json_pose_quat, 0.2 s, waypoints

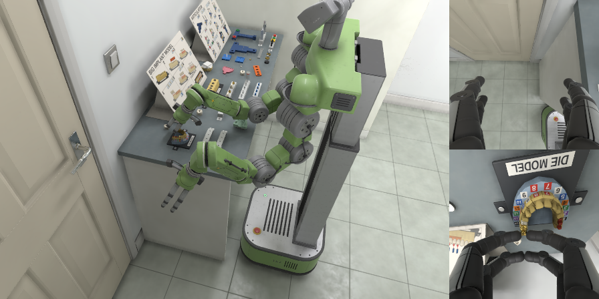R 616 62 50, 50 -6 -86, 11 99 0, 6, tips 18 -11 130, 18 11 131, -18 7 130, -18 -7 130. L 443 460 126, 46 0 -89, 0 -100 0, 126, tips 18 74 147, 18 -74 147, -18 -74 147, -18 74 147. Base. Camera 116 1126 1085, 16 -68 -71, -96 -26 3
{"right": {"position": [0.616, 0.062, 0.050], "rotation": [0.263, 0.051, 0.963, -0.015], "gripper": 0.006, "thumb": [0.018, -0.011, 0.130], "index": [0.018, 0.011, 0.131], "middle": [-0.018, 0.007, 0.130], "ring": [-0.018, -0.007, 0.130]}, "left": {"position": [0.443, 0.460, 0.126], "rotation": [0.001, 0.971, -0.001, 0.237], "gripper": 0.126, "thumb": [0.018, 0.074, 0.147], "index": [0.018, -0.074, 0.147], "middle": [-0.018, -0.074, 0.147], "ring": [-0.018, 0.074, 0.147]}, "base": [0.000, 0.000, 0.000]}

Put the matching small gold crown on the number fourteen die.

{"right": {"position": [0.617, 0.062, 0.054], "rotation": [0.262, 0.045, 0.964, -0.011], "gripper": 0.011, "thumb": [0.018, -0.014, 0.130], "index": [0.018, 0.014, 0.131], "middle": [-0.018, 0.010, 0.130], "ring": [-0.018, -0.010, 0.130]}, "left": {"position": [0.444, 0.460, 0.127]}, "base": [0.000, 0.001, 0.000]}
